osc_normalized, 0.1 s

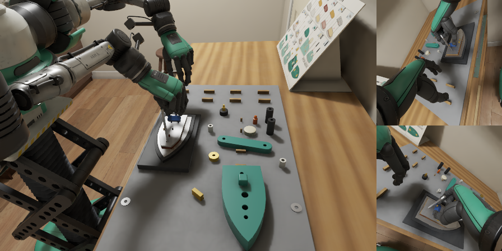R 448 42 74, 1 10 -99, 100 1 1, 9, tips 16 30 123, 15 63 124, 6 45 63, -10 43 56, -22 42 51. L 424 201 93, 0 0 -100, -68 73 0, 62, tips 15 -8 125, 24 -85 126, 6 -85 126, -10 -41 66, -22 -39 60. Base. Camera 615 -492 442, -19 78 -60, 98 18 -9

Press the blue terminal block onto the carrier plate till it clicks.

[0.000, 0.000, 0.000, 0.000, 0.000, 0.000, 0.99, 0.000, 0.000, 0.000, 0.000, 0.000, 0.000, 0.000, 0.000, 0.000, 0.000, 0.000, 0.000, 0.000, 0.000, 0.000, 0.000, 0.000, 0.000, 0.000, 0.000, 0.000, -0.30, 0.000, 0.000, 0.000, 0.000, 0.000, 0.000, 0.000, 0.000, 0.000, 0.000, 0.000, 0.000, 0.000, 0.000, 0.000, 0.000, 0.000, 0.000]
